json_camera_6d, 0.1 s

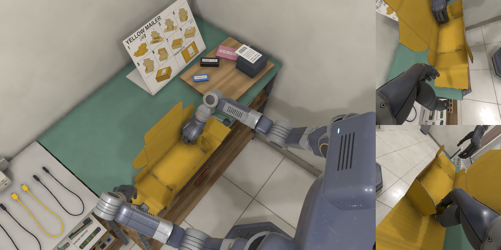R 21 72 1418, -8 48 87, -66 63 -41, 0, tips 13 38 124, 20 50 125, 5 52 124, -13 52 121, -26 53 109. L -211 300 1185, -2 68 73, -13 73 -68, 70, tips 15 -5 124, 21 -89 126, 4 -90 125, -13 -90 122, -27 -91 108. Base. Camera 2039, 0 -53 -85
{"right": {"position": [0.021, 0.072, 1.418], "rotation": [0.749, 0.609, -0.263, -0.658, 0.633, -0.409], "gripper": 0.000, "thumb": [0.013, 0.038, 0.124], "index": [0.020, 0.050, 0.125], "middle": [0.005, 0.052, 0.124], "ring": [-0.013, 0.052, 0.121], "little": [-0.026, 0.053, 0.109]}, "left": {"position": [-0.211, 0.300, 1.185], "rotation": [0.991, 0.108, -0.076, -0.131, 0.726, -0.675], "gripper": 0.070, "thumb": [0.015, -0.005, 0.124], "index": [0.021, -0.089, 0.126], "middle": [0.004, -0.090, 0.125], "ring": [-0.013, -0.090, 0.122], "little": [-0.027, -0.091, 0.108]}, "base": [0.000, 0.000, 0.000]}

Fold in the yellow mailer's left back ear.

{"right": {"position": [0.022, 0.078, 1.428], "rotation": [0.749, 0.603, -0.275, -0.659, 0.635, -0.404], "gripper": 0.000, "thumb": [0.016, 0.052, 0.119], "index": [0.020, 0.042, 0.123], "middle": [0.004, 0.050, 0.123], "ring": [-0.012, 0.050, 0.121], "little": [-0.027, 0.052, 0.108]}, "left": {"position": [-0.243, 0.324, 1.190], "rotation": [0.995, 0.083, -0.051, -0.095, 0.695, -0.713], "gripper": 0.070, "thumb": [0.015, -0.005, 0.124], "index": [0.021, -0.089, 0.126], "middle": [0.004, -0.090, 0.125], "ring": [-0.013, -0.091, 0.122], "little": [-0.027, -0.092, 0.109]}, "base": [0.000, 0.000, 0.000]}
